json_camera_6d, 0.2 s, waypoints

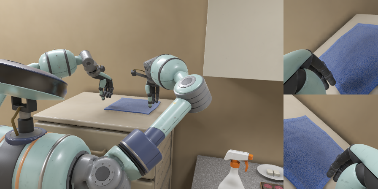R 40 38 1231, -1 96 28, 10 -27 96, 40, tips 15 19 124, 21 74 126, 4 74 126, -12 74 121. L -172 9 1293, 1 96 28, -49 25 -84, 28, tips 15 -25 124, 21 -68 126, 4 -68 125, -12 -69 122. Camera 1617, 2 -97 -24
{"right": {"position": [0.040, 0.038, 1.231], "rotation": [-0.995, -0.037, 0.089, 0.096, -0.275, 0.957], "gripper": 0.040, "thumb": [0.015, 0.019, 0.124], "index": [0.021, 0.074, 0.126], "middle": [0.004, 0.074, 0.126], "ring": [-0.012, 0.074, 0.121]}, "left": {"position": [-0.172, 0.009, 1.293], "rotation": [0.872, 0.128, -0.473, -0.490, 0.250, -0.835], "gripper": 0.028, "thumb": [0.015, -0.025, 0.124], "index": [0.021, -0.068, 0.126], "middle": [0.004, -0.068, 0.125], "ring": [-0.012, -0.069, 0.122]}}

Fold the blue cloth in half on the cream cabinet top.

{"right": {"position": [0.029, 0.048, 1.239], "rotation": [-0.996, -0.034, 0.079, 0.085, -0.275, 0.958], "gripper": 0.031, "thumb": [0.015, 0.022, 0.124], "index": [0.021, 0.069, 0.126], "middle": [0.004, 0.069, 0.125], "ring": [-0.012, 0.070, 0.121]}, "left": {"position": [-0.159, 0.025, 1.293], "rotation": [0.872, 0.129, -0.473, -0.490, 0.249, -0.835], "gripper": 0.028, "thumb": [0.015, -0.025, 0.124], "index": [0.021, -0.068, 0.126], "middle": [0.004, -0.068, 0.125], "ring": [-0.012, -0.069, 0.122]}}
